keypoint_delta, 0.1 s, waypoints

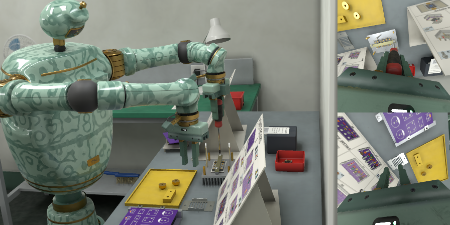R 16 580 1419, -1 100 0, -86 -1 50, 25. L 130 541 1735, 1 100 0, 59 -1 80, 29. Base. Camera 754, -2 29 96, 100 8 0

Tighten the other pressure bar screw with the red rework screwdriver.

R499500500500500500500500500 L500499499484499500516500504 B500501500
